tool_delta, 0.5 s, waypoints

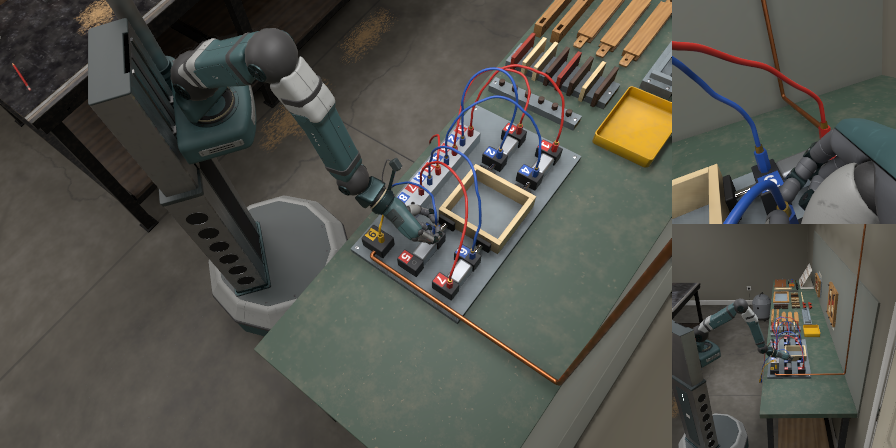R 52 1189 622, 78 62 14, 18 0 -98, 3, tips 17 32 107, 19 56 108, 7 44 74. Base. Camera 2100, -14 87 48, 99 16 0

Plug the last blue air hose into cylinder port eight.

R492500506499500500497t502517492i503484491m500500497 B500500500
